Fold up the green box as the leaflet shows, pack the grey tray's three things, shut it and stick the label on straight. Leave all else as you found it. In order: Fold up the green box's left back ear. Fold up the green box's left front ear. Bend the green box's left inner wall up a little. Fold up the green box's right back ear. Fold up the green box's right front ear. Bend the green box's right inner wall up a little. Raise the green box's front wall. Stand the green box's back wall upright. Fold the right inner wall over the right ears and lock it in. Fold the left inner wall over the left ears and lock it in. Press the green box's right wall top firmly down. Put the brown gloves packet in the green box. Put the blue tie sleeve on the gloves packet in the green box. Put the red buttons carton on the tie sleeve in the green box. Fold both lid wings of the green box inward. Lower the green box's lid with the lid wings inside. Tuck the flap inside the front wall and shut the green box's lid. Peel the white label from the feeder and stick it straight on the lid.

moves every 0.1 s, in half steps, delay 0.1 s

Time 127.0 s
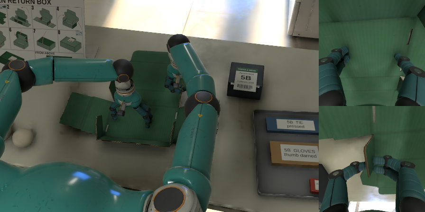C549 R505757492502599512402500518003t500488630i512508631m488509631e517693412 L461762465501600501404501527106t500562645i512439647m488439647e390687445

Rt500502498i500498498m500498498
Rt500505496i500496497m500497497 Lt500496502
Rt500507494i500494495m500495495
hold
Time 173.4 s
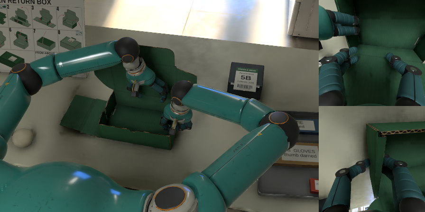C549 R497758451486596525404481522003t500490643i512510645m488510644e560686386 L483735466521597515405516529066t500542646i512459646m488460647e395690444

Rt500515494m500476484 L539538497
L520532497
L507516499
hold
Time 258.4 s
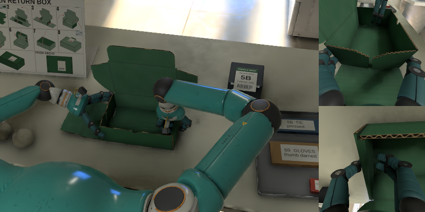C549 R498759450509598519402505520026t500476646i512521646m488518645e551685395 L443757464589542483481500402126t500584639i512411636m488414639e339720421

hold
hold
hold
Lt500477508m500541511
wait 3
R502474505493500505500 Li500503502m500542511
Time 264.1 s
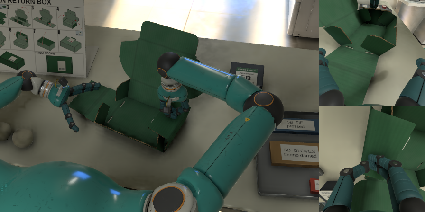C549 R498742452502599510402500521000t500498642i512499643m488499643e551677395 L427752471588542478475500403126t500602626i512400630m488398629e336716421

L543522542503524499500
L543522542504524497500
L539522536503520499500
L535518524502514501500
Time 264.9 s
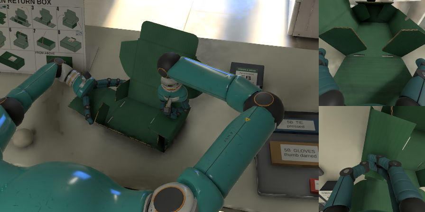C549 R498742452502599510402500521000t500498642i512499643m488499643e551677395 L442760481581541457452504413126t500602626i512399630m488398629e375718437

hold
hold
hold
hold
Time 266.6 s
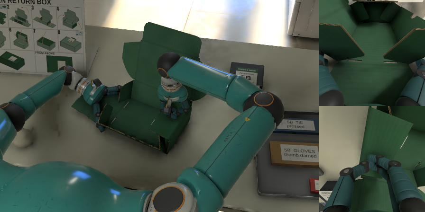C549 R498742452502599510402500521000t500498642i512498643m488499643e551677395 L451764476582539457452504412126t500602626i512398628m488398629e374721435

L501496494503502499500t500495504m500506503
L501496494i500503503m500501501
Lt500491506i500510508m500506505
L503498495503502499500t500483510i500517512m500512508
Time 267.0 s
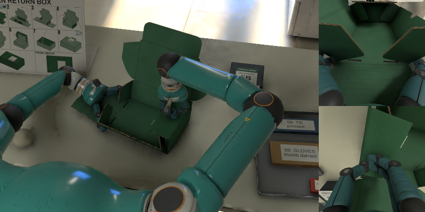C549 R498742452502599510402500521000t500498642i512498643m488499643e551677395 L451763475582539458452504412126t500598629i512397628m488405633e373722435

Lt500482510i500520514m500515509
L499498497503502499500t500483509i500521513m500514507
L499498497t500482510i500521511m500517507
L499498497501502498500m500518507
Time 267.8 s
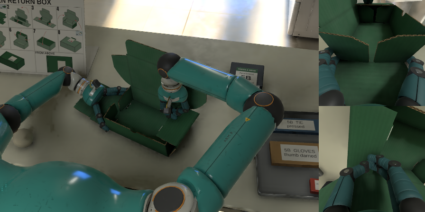C549 R498743452502599510402500521000t500498642i512498643m488499644e551678395 L451762474582539457452506413126t500586637i512412638m488417640e371722434

hold
hold
Lt500484507i500510504m500518506
Lt500486507i500508504m500516506
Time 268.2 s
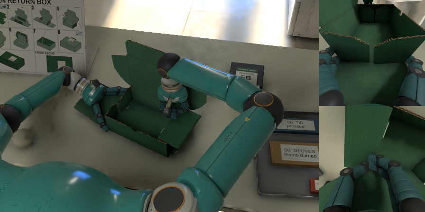C549 R498743452502599510402500521000t500498642i512498643m488499644e551678395 L451762474582539457451506413126t500586638i512413638m488418641e371722434

L501500498t500488506i500507503
L502500497503500499500t500489506i500506503m500515506
L501502498t500487507i500511506m500514506
Lt500489505i500510506m500502502
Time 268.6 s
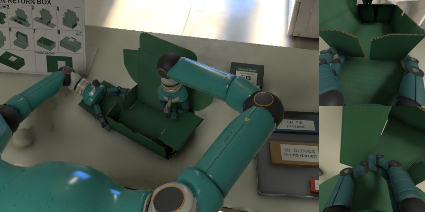C549 R498742452502599510402500521000t500498642i512498643m488499644e551678395 L451762474582539458451507413126t500579642i512418640m488430646e370722434

Lt500493504i500507505m500498501
Lt500495503m500497500
Lt500495503i500505503m500502502
Lt500495502m500502501
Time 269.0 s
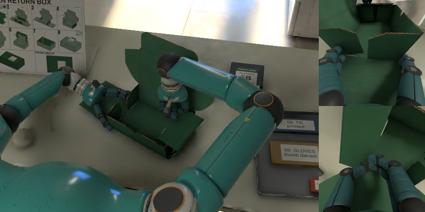C549 R498743452502599510402500521000t500498642i512498643m488499644e551678395 L451762474582539457451508413126t500575645i512424645m488428647e370722434

Lt500497502i500503502m500501501
Lt500498501i500501501m500501500
hold
Lt500498501i500499500m500500499
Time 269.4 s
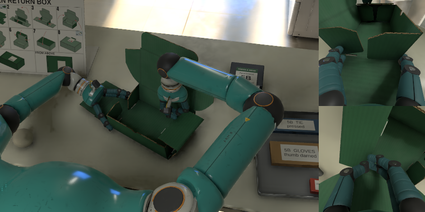C549 R498743452502599510402500521000t500498642i512498643m488499644e551678395 L451762474582539458451508413126t500575646i512427647m488428647e370722434

Rt500521486i500485491m500483490 Lt500501499i500497498m500498499
Ri500484491 Lt500511493i500487493m500487494
Lt500522485i500476486m500475486
Rt500517489i500488493m500486492 Lt500525481i500474483m500472482
Rt500511493i500493496m500491495 Li500482487m500476483
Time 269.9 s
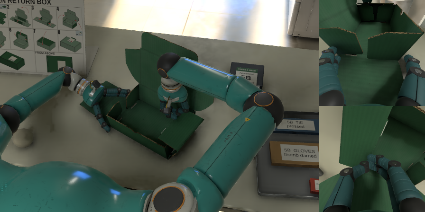C549 R498743452502599510402500521000t500498642i512498643m488499644e551678395 L451762474582539458451508413126t500589637i512410638m488413639e370722434

Rt500505497i500498499m500496498 Lm500489491
Rt500513492i500492496m500490495 Lm500496497
Rt500522485i500484491m500483490
hold
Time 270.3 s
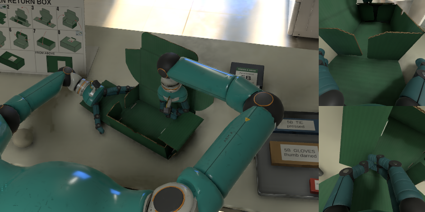C549 R498742452502599510402500521000t500497642i512499643m488499644e551678395 L451763474582539458451507413126t500602626i512398629m488397628e370722434

Rt500522486i500483491m500482490
R496496500i500484491m500483490
R487482499
R475470500500504500500 L493496505
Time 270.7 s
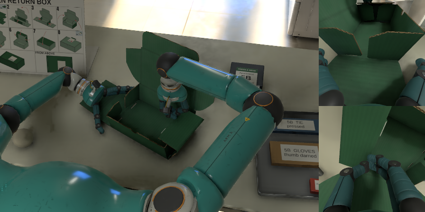C549 R497742452502600510402500521000t500498642i512497643m488498644e551677395 L451763474582539458451507413126t500602626i512398629m488397628e370722434

R466468504499512502500 L477486512
R455472511496524503500 L465478517
R440476521494542503500t500517489i500488493m500487492e443486539 L459476520
R431478528491552504500t500511493i500493496m500492495e433488542 L452474516499496502500
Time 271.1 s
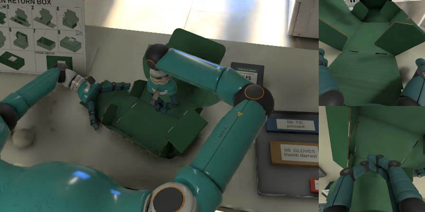C549 R488735453502600507406499534000t500498642i512498643m488498644e546675399 L445759477582539458452507413126t500602626i512398629m488397628e368720434

R429480529491554504500t500505497i500498499m500497498e426492541 L444472505496490503500
R443484520494546503500t500499500i500502501m500501501 L436470491496482503500
R472492509496524503500t500495501i500505502m500504502 L427470482495476504500
L422468475494474506500
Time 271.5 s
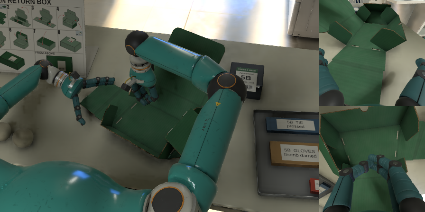C549 R475731458500600500425500566000t500495643i512500644m488501645e530673408 L430752477586540468463504407126t500602626i512398629m488397628e348717428

Ri500504502m500503501 L422464475494474506500
Rt500497501i500504502m500503501 L439472482495480504500e420466455
L471488491497490501500
hold
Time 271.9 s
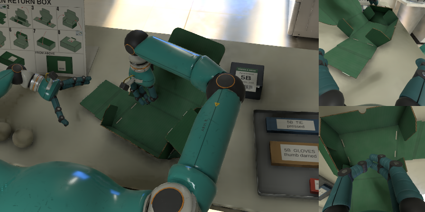C549 R475731458500600500425500566000t500493643i512503646m488502646e531673407 L418747473588543479477500403126t500602626i512398629m488397628e332712420

Rt500503499i500498499m500498499 L502500501
Rt500514492i500488494m500489494
Rt500524485i500480489m500481489
Ri500481489m500482489
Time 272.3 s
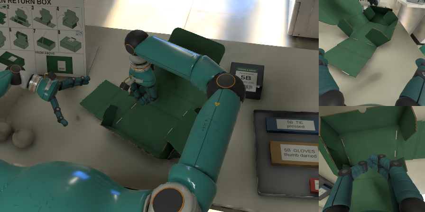C549 R475731458500600500425500566000t500496642i512502645m488501645e531673407 L418747473588542479477500403126t500602626i512398629m488397628e331712419

Rt500514491i500488493m500488493 L500500500
R502500501t500506496i500494497m500494497
Rt500500499i500499500m500499500
Rt500495502i500503502m500503502
Rt500494503i500504502m500504502
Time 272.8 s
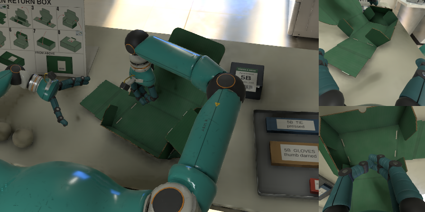C549 R475731458500600500425500566000t500496641i512501645m488501645e531673407 L418747473588542479477500403126t500602626i512398629m488397628e331712419

Rt500496502i500504502m500504502
Rt500483507i500517506m500516506
Rt500455509i500545508m500545508
Rt500436502i500566501m500566501
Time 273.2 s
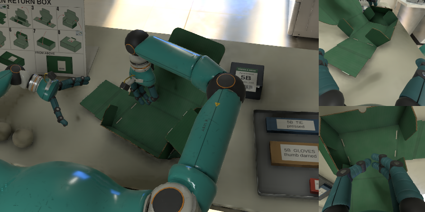C549 R475731458500600500425500566008t500486646i512511649m488511649e531673407 L418747473588542479477500403126t500602626i512398629m488397628e331712419

Rt500451499m500549499
Rt500469493i500532493m500530494
Rt500488496i500512495m500514495
Rt500493497i500506497m500509496
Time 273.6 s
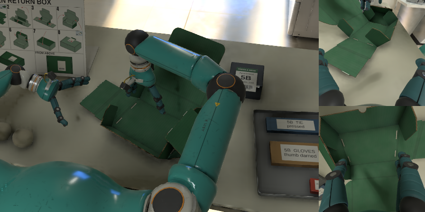C549 R475731458500600500425500566124t500428647i512570649m488567650e531673407 L418747473588542479477500403126t500602626i512398629m488397628e331712419

hold
R500504500
R501530498t500501500
R503564499i500500499m500500499
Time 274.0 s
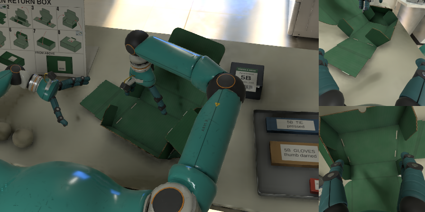C549 R475732458500600500425500566126t500423645i512574647m488574647e531673407 L418747473588542479477500403126t500602626i512398629m488397628e331712419

R503580499
R503580499e499536502
R503580499
R503578499
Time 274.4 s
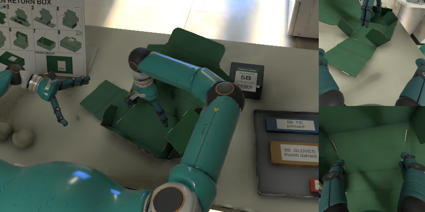C549 R476749458500600500425500566126t500425645i512574647m488574646e531681408 L418747473588542479477500403126t500602626i512398629m488397628e331711419

R503560499
R501538498500498500500
R500526500
R500522500
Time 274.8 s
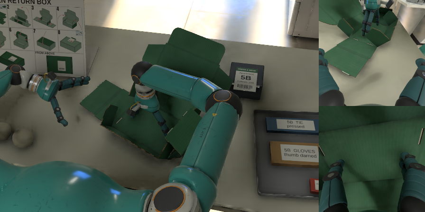C549 R476761458500600500424500565126t500425645i512574646m488574646e530689408 L418747473588542479477500403126t500602626i512398629m488397628e331711419

R500514500
hold
hold
R493508501498490499500
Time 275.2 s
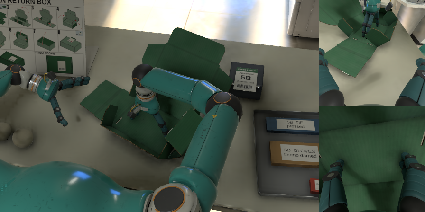C549 R476763458499600500424499565126t500425645i512574646m488574646e530690408 L418747473588542479477500403126t500602626i512398629m488397628e331711419

R485508503498478499500i500499501
R480508503498474499500m500500501
R481508501499472497500
R481508501499472497500m500499501
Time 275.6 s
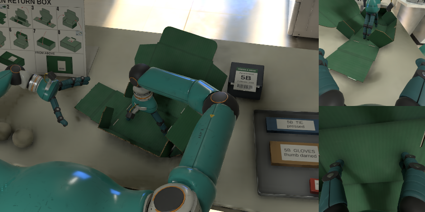C549 R473763459499600501416499554126t500424645i512575646m488574647e529690408 L418747473588542479477500403126t500602626i512398629m488397628e331711419

R479508500497472498500e476498510
R479508500497470498500t500502501
R479508500497470498500i500498501
R479508500497472498500
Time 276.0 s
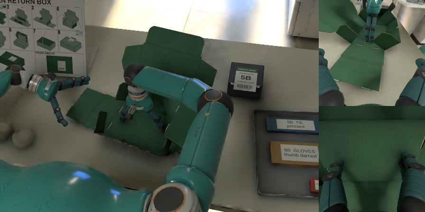C549 R469763460499600501407499536126t500424645i512575646m488573647e525690410 L418747473588542479477500403126t500602626i512398629m488397628e331712419

R481508501499472497500m500501499
R489508499499482497500i500497501
hold
R499508497
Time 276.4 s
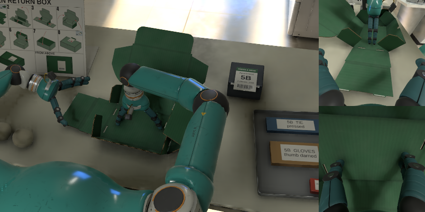C549 R466763460499600501403499523126t500425645i512575646m488573647e523690411 L418747473588542479477500403126t500602626i512398629m488397628e331711419

Rt500502501m500502499
R499508497497496496500
R497508496497490496500i500496500
R498508495498484499500i500496501
R498508495498480499500m500501500
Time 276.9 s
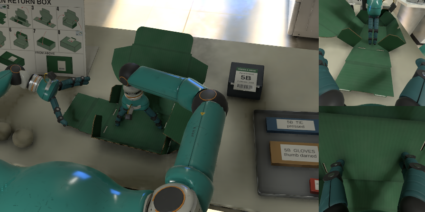C549 R466763460499600501402499519126t500425646i512574646m488574646e522690411 L418747473588542479477500403126t500602626i512398629m488397628e331711419

R498508495499480497500
R498508495499480497500
R498508495498482499500m500499501
R500508496498488499500
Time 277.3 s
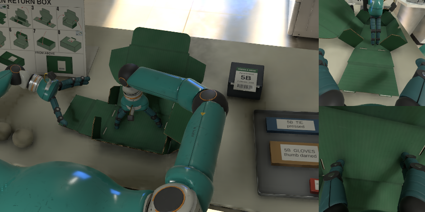C549 R466763459499600501400499506126t500425646i512574646m488576646e522690411 L418747473588542479477500403126t500602626i512398629m488397628e331711419

Ri500496502m500498501
hold
Rm500497501
L503504504500502500500
L510518524495508497500
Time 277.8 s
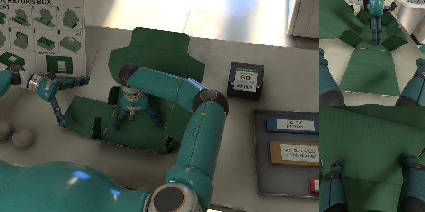C549 R466763459499600500400499504126t500425646i512574647m488575646e522691411 L418747473588542479477500403126t500602626i512398629m488397628e331711419

Rm500497501 L518534542490516497500
R503510499 L527540542489518496500
L530536533491518495500
R502510497 L536530513493514496500
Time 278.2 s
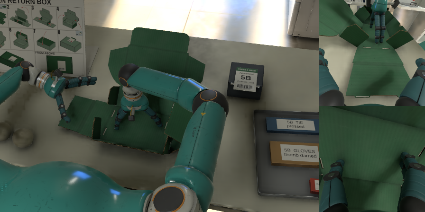C549 R466763459499600500400499504126t500425646i512574647m488575646e522691411 L421752479587538468468495406126t500602626i512398629m488397628e347716428

R502512497m500496502 L542526498497510498500
L542522491498508499500
L540518490498508499500
L539514492499506497500
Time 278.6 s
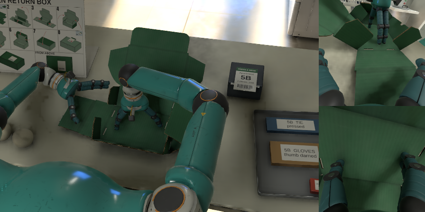C549 R466763459499600500400499504126t500425646i512574647m488575646e522691411 L430758480584534459459493409126t500602626i512398629m488397628e363719434

R502514497 L536506493501506498500
Rm500495502 L534502492502506501500
L534502492502506501500
R504516497 L533504494501504498500
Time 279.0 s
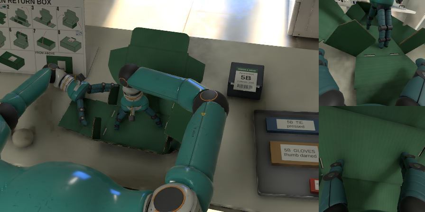C549 R466763459499600501400499504126t500425645i512574647m488575646e523691411 L438760477582534455454493411126t500602626i512398629m488397628e370720435

L531502494501504498500
L518502496
L507500499
Rm500495502
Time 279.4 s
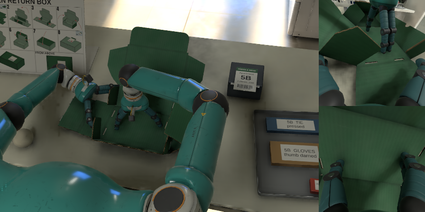C549 R466763459499600501400499504126t500424645i512574647m488575647e523691411 L444760476581534453451494413126t500602626i512398629m488397628e374720435

Rt500503501m500494502 L502500501
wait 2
L497496489507502499500
Ri500497501 L495492476514502496500e435506484
L492492470515502494500
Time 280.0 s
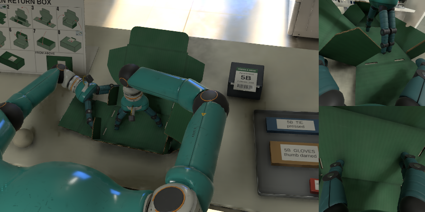C549 R466763459498600500400498504126t500424645i512574647m488575646e523691411 L444760475581534453451496413126t500602626i512398628m488397628e371721435

L493496468512502495500
L494500469509500496500m500501500
Rm500494502 L493504468508500498500
Rt500504502 L492508470507502499500
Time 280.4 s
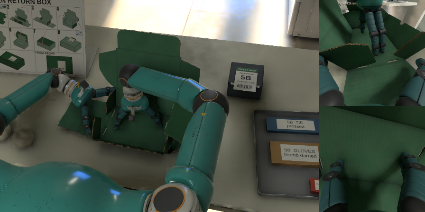C549 R466763459499600500400499504126t500424645i512574646m488575646e523691411 L442758469583536457452506413126t500602626i512397628m488397628e358723430

Ri500497502 L495512472505498498500
L506512478502488497500m500497498
Rm500493502 L514510483500478496500i500501501
R503516499 L518508485500474496500i500502502
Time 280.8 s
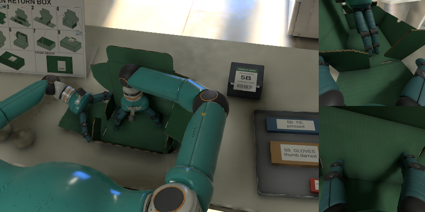C549 R466763459499600500400499503126t500424645i512574647m488574646e523691411 L442759464585536463456512411126t500602626i512396627m488400630e350725425

Ri500497501 L517508486499476497500e467508472
L512506491498486499500i500504503
Rm500495502 Li500505504
Li500506504
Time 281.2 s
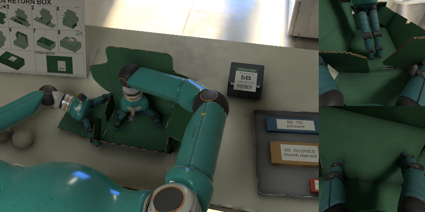C549 R465763458499600500400499502126t500424645i512573647m488573647e523691410 L444760462591534477471513405126t500602625i512395626m488397628e343727420

Li500505504
Rt500505502 L506506494
Rt500505501m500496502
Li500502502m500505503
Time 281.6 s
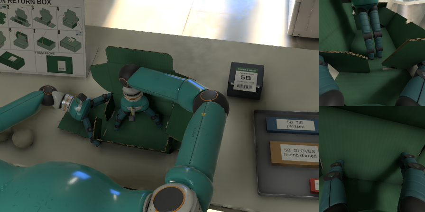C549 R465763458498600500400498502126t500424645i512574647m488573647e523691410 L444760463591534477472513405126t500602625i512397628m488397628e343727420

Ri500498500 L506504497497498501500i500501501m500506504
Rt500505502 L506502497
L507500499495498502500t500496504i500506505m500501501
Rm500496502 L508498502
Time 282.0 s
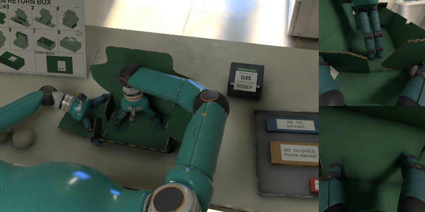C549 R466763459498600500400498502126t500424645i512574646m488574647e523691410 L444760462591534478472512405126t500602625i512396627m488403632e343727420

L509498500495498502500
L510498499495498502500t500496503i500504504
L510498499495498502500
Rt500506502i500499501 L510498499494498503500
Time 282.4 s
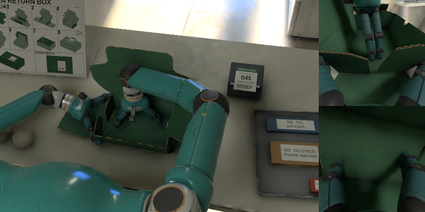C549 R466763459498600500400498502126t500424645i512574646m488574647e523691410 L445759462591534477473510404126t500601626i512396627m488402632e343726420

Rt500506503 L510498499t500498502i500507506
L509498500495500502500
Ri500498501m500496501 L509498500i500509507
L511498501i500507505
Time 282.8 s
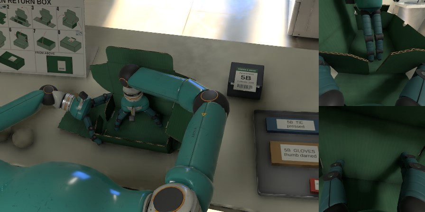C549 R466763459499600500400499502126t500425646i512574647m488574647e523691410 L445759462591534478474507404126t500601626i512396627m488402632e343726420

L512498500496502503500
L510498499495502502500i500503503
Ri500499501
hold
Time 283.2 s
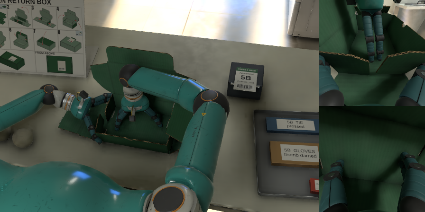C549 R466763459499600500400499502126t500424646i512574647m488573647e523691410 L446758463592533477474506404126t500601627i512398629m488402632e344726420

hold
Lt500498501i500506505
hold
Rm500497501
hold
Ri500499500 L504500500
L502500501496502503500
Rt500507502m500498501 L501498503
L498498503496502503500
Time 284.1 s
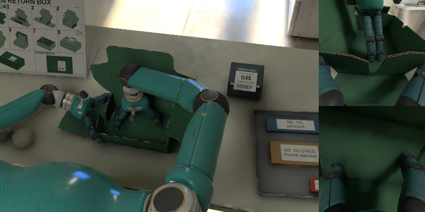C549 R466763459499600500400499502126t500425646i512574647m488573646e523691410 L446758463592533477474505403126t500600626i512397628m488402632e343726420

L498500503496502503500
Rt500506502m500497502
Lt500498502i500505504m500501501
hold
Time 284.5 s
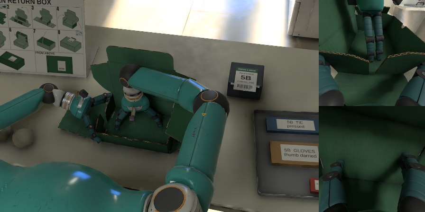C549 R466763459499600500400499502126t500425645i512574646m488574647e523691410 L445758463591534476474504404126t500600626i512398629m488402632e344725421

hold
hold
hold
R500490500t500507501i500494501m500494500 L501502503
R500464500t500510500i500490500m500490500
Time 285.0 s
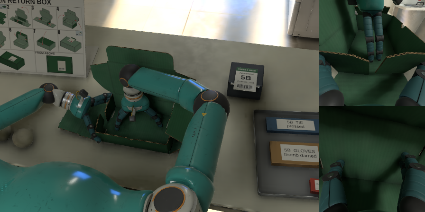C549 R466763459499600500400499502126t500425645i512574646m488574647e523691410 L445758463591534476474503404126t500600627i512399630m488403633e344725421

R501450498499504497500t500510499i500488500m500490499e503464502 L502504501
R506452494501508498500t500508499i500490499m500491499 Lt500497502m500501500
R507458492500512500500t500507499i500489499m500490499
R508460491500512500500t500506500i500489500m500489500 Li500503502
